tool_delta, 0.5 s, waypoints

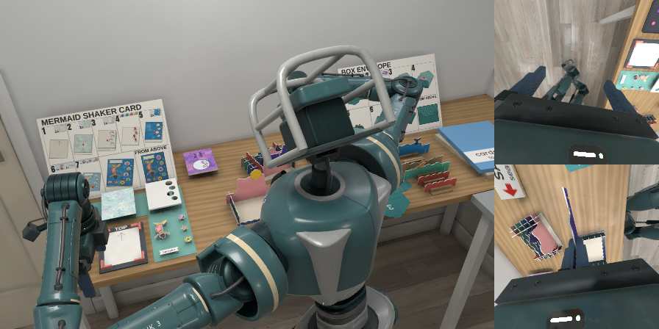R 127 795 1175, 1 100 0, 28 0 -96, 2. L -342 705 611, -1 100 0, -9 0 100, 110. Base. Camera 1005, -2 60 80, 100 4 0

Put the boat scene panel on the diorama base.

R373506496500499499499 L500500500500500500500 B500500500
